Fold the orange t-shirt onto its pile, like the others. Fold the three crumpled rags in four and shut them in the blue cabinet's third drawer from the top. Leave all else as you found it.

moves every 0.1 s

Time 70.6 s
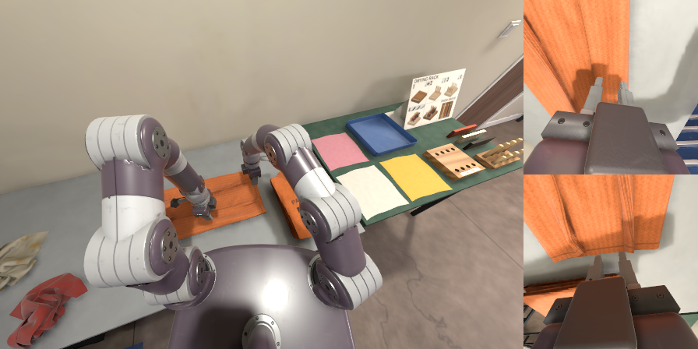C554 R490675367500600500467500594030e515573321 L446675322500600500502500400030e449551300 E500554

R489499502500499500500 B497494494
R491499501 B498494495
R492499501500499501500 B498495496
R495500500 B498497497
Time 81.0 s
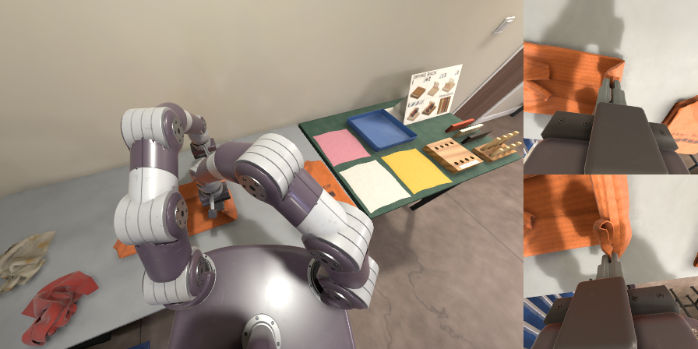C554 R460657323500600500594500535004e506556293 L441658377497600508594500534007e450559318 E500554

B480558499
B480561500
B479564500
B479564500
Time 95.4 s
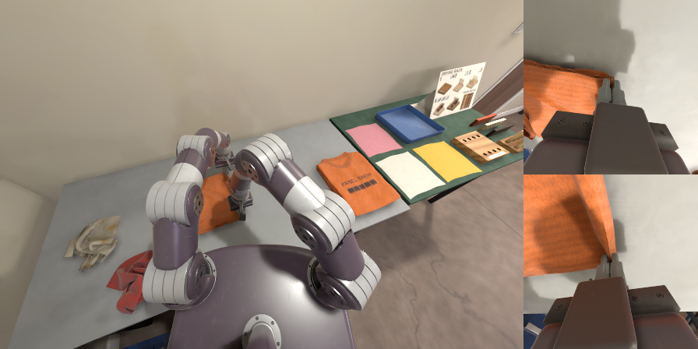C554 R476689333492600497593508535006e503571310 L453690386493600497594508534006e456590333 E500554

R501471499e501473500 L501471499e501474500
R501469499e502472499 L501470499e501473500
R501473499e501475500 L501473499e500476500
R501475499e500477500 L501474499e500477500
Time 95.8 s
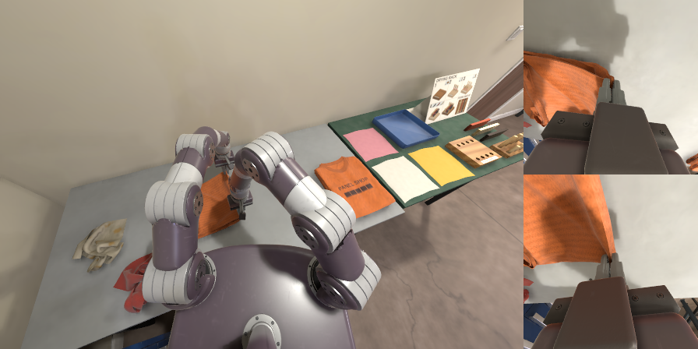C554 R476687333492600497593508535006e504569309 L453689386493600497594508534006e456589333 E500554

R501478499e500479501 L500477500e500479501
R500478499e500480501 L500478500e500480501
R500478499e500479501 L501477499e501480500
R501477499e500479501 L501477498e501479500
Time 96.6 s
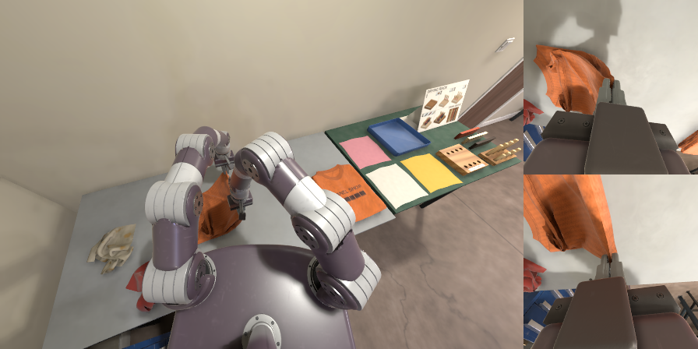C554 R476687333492600497593508535006e504570309 L453689386493600497594508534006e456589332 E500554

R501477499e500479501 L501477499e500479500
R501477499e500479501 L501476499e500479500
R501478499e500479501 L501478499e500480501
R501478499e500480501 L501478499e500480501
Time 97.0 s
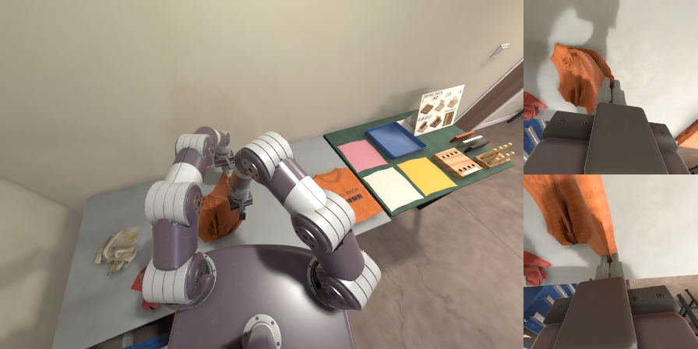C554 R476687333492600497593508535006e504570309 L453689386493600497594508534006e456589332 E500554

R501481499e500482501 L500481499e500482501
R501485499e499485502 L500485499e500486501
R501491499e499491502 L501491499e501492501
L501495499
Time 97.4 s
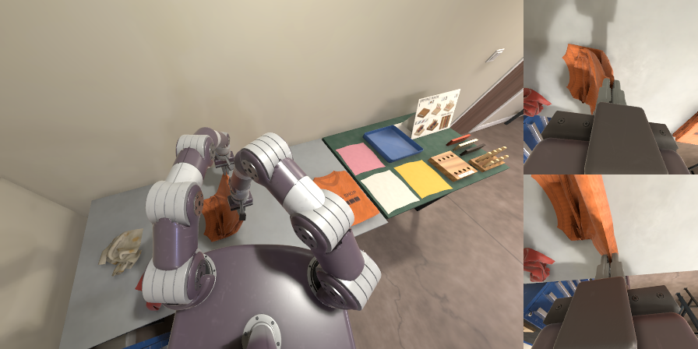C554 R476689333492600497593508535006e503571310 L453690386493600497594508534006e456590333 E500554

hold
hold
hold
hold
hold
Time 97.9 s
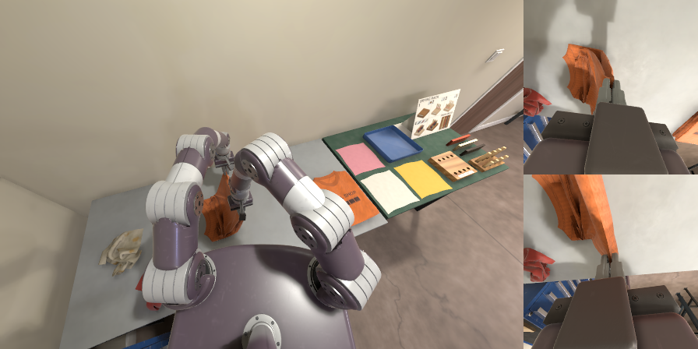C554 R476689333492600497593508535006e503571310 L453690386493600497594508534006e456589333 E500554

R501490498 L501490498501499500500
R501481498500499499500 L502481498
R502471498501499498500 L502471498501499499500
R503464497501498498500 L502464497501498498500
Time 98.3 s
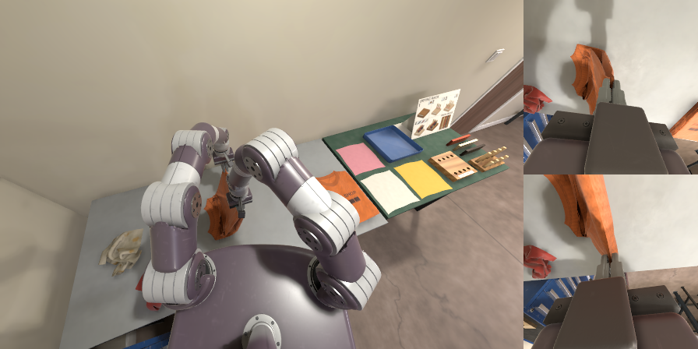C554 R477680332494600498593507536006e505565307 L453682386494600498593506536006e456584331 E500554

R502460498501498498500 L502460497501497498500
R502461499501498497500e506487492 L502460498501497498500e498473492
R503465499501498497500e509481487 L502463498501498497500
R503467500501497497500 L502467498501498497500
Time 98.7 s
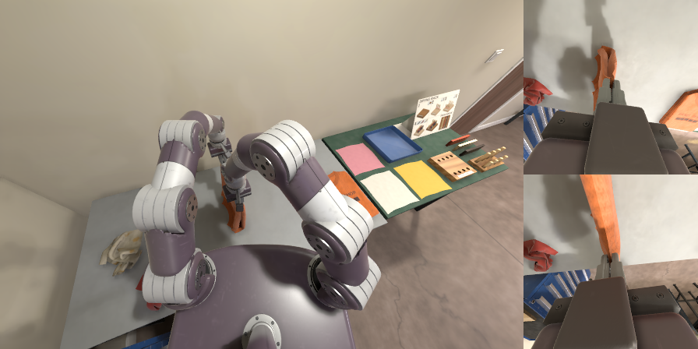C554 R477665332497600499592503539006e510556301 L454667385498600500592502539006e455573327 E500554

R503472500501497497500 L502472497501497498500
R503476500501496497500 L502475497501495498500
R506478502502492497500 L502478499502492497500
R511481505503490496500 L503480499502490496500
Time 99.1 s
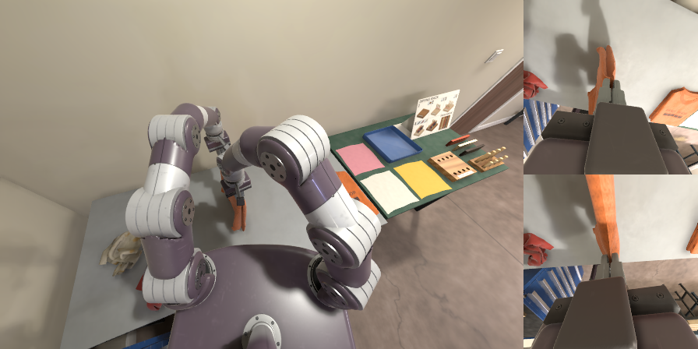C554 R479655333502600502588498547006e513551297 L454657385501600503588498547006e454567323 E500554

R516482509503489496500 L504482499502489496500
R520483512503488496500 L505482500503489496490
R524483515503488496500 L506483500503489496500
R527485516503489496500 L507484500503489496500
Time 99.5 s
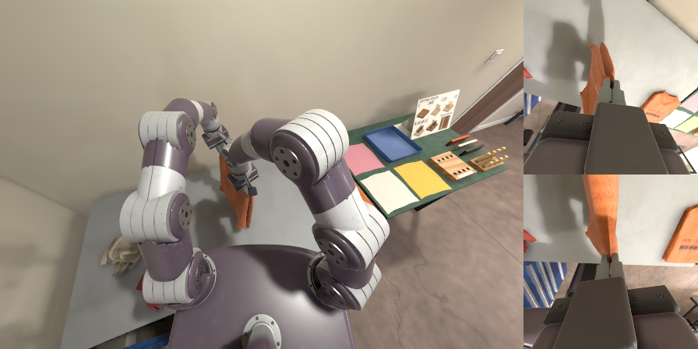C554 R488648339506600507579491561006e518547295 L456650385506600507579491561005e453562319 E500554

R529486517503489496500 L507486500503488496500
R530488518503489496500 L507487500503488496500
R529489518503488496500 L507488500503488496500
R528491518503488496500 L507490500503489497500
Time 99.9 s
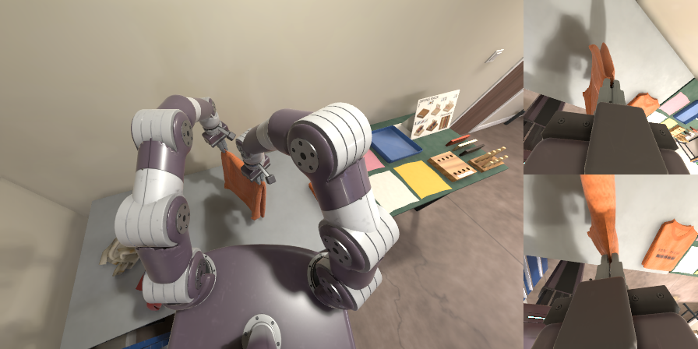C554 R500644347510599512567484573006e524544295 L459645386510599513567484573005e453559316 E500554

R526492518503489496500 L507492500503489497500
R524493517504489496500 L506494500503489496500
R521495516504488497500 L505494500504488497500
R518496515504488498500 L505495498504488498500
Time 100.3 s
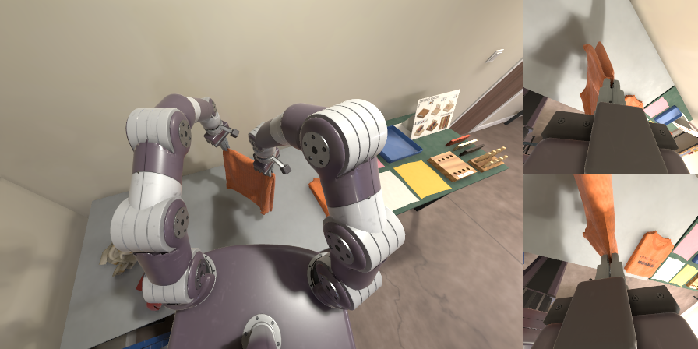C554 R509642355512598518553478582006e528543296 L461643387511597520553477582005e454556313 E500554

R517496515505489499500 L506495497504488498500
R517496515505489499500 L507496497504489498500
R517496516504488498500e505501501 L507496497504489499500e504491494
R516497516504488498500e507500503 L507496496504488499500
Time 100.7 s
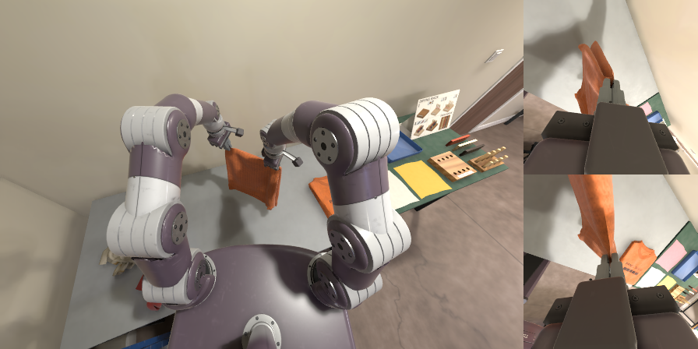C554 R516640362510596526538472588006e532543297 L463642386509596527538472588005e455553310 E500554

R515497517505489499500e507500503 L507497495504488498500
R515497516505489499500e507500503 L508497495504488498500
R514496516505488498500e507501504 L508497493504489499500
R513496517505488498500e507501505 L508496493504489499500
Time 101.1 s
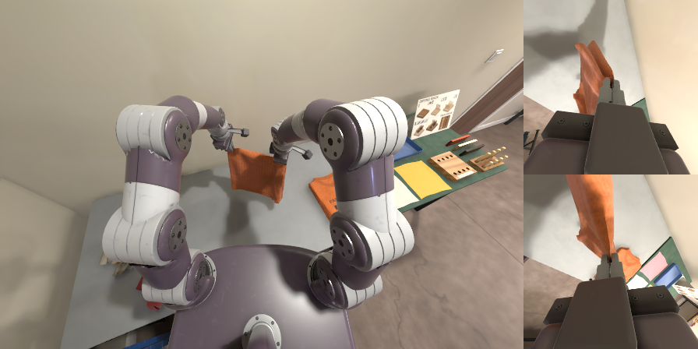C554 R522640370506594534522466591006e535543298 L467641384506594534523466591005e457550306 E500554

R513497517504489499500e507502506 L508497492504488498500
R513498516504489499500e507502506 L508498492504488498500
R511498516504489499500e506502506 L508498493504489498500
R510498515504490499500e506502506 L507498493504490499500
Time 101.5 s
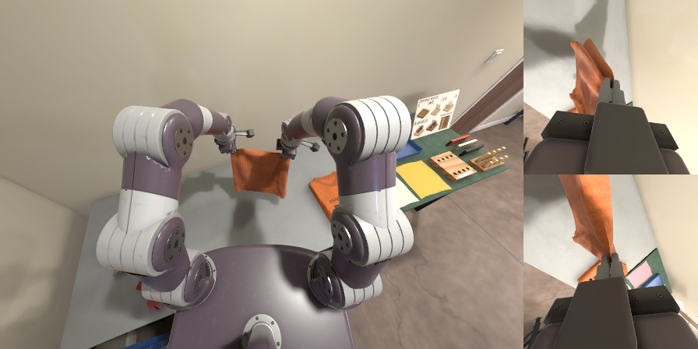C554 R527639377502592539507461592006e538544301 L470641381502592540507460591005e459548302 E500554

R508498512504492499500e505502505 L506499493503492499500
R506498508503494499500e503502503 L505498495502493499500
Re501501502
L500499498
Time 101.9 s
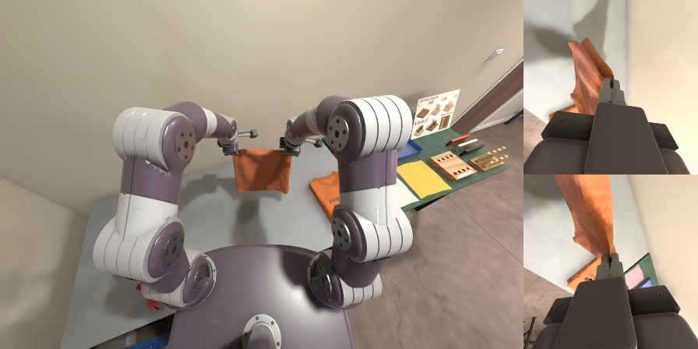C554 R529639380500591542500458591006e539545302 L471641380499591542499458591005e461548299 E500554

R500499499
hold
hold
R500498499501499500500
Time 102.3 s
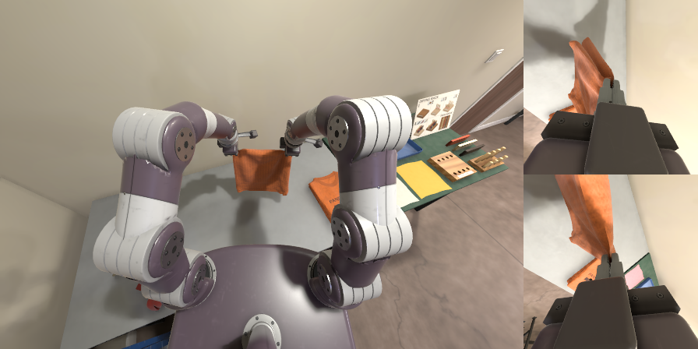C554 R529639380500591542500458591006e540545302 L471641380499591542500458591005e461548299 E500554

hold
L499499498
hold
hold
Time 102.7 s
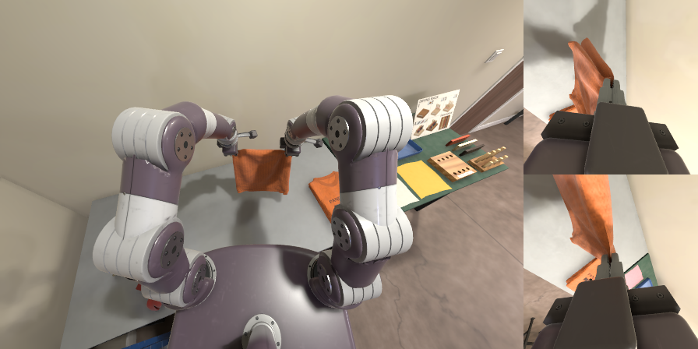C554 R529639380499591542499458591006e540544302 L471641380499591542500458591005e461548299 E500554

hold
hold
hold
hold
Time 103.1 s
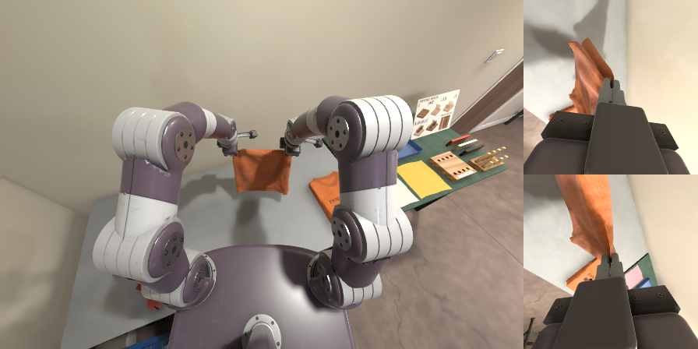C554 R529639380499591542499458591006e540544302 L471641380499591542500458591005e461548299 E500554

hold
hold
hold
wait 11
B500498500
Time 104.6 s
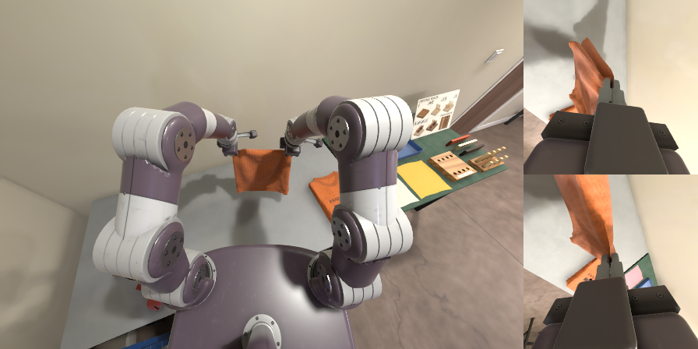C554 R529639380499591542499458591006e540544302 L471641380499591542500458591005e461548299 E500554

B500494502
L501498498 B500487504
R502499499500500500500 B500480506
B499472508
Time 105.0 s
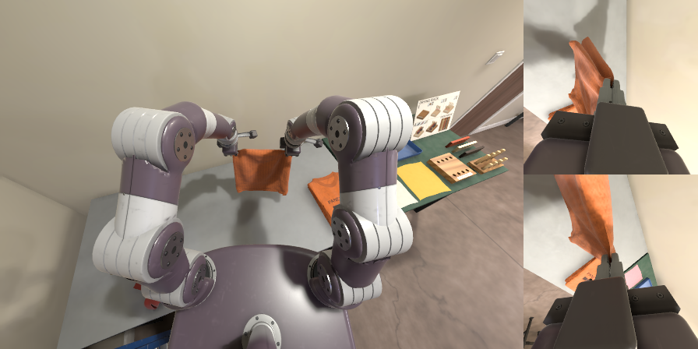C554 R530639380500591542499458591006e541544302 L472641380500591542499458591005e462547299 E500554

B499465510
B499459512
R502499498 B500453514
B500449516
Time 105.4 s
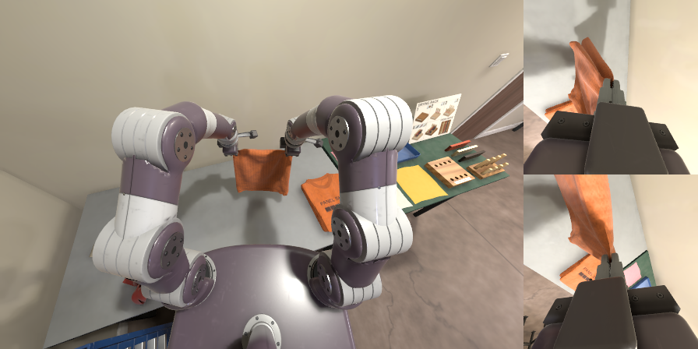C554 R529639381500591542500458591006e540544302 L471641380499591542500458591005e461547299 E500554

B500443517
B499439518
B499434520
B500432521
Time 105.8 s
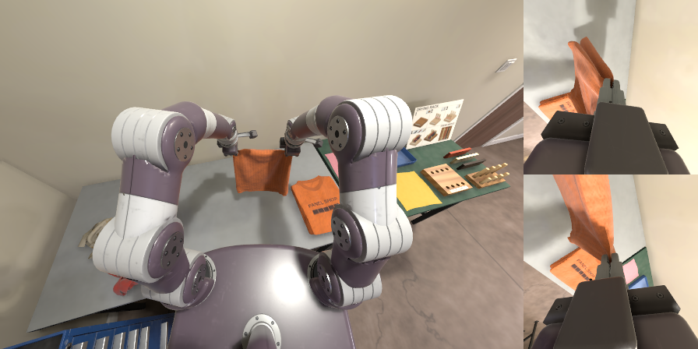C554 R529639380500591542499458591006e544544302 L471641380500591542499458591005e465547299 E500554

B500429521
B500428521
B500426522
B500426522
